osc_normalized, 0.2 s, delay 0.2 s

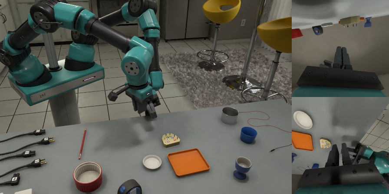R 764 -20 948, -1 10 -99, -100 3 1, 12. L 761 52 883, 88 -43 -19, 47 82 32, 1. Camera 1306 -515 1451, -61 59 -53, 69 72 1

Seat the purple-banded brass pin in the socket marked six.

[0.007, 0.084, -0.022, -0.087, 0.122, -0.212, 0.75, 0.000, 0.000, 0.000, 0.000, 0.000, 0.000, 1.00]
